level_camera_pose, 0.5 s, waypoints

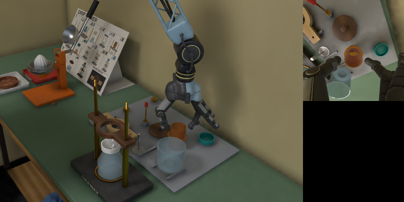R 131 667 974, -1 100 0, 99 1 16, 70, tips 0 -49 176, 30 124 157, 0 44 178, -30 122 160. Base. Camera 771, 3 51 86, 100 -6 0
R533667493499600500599501516070t500500500i500500500m500500500r500500500 B500500500

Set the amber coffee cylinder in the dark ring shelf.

R533670493499600500599501516067t500503500i500501500r500503497
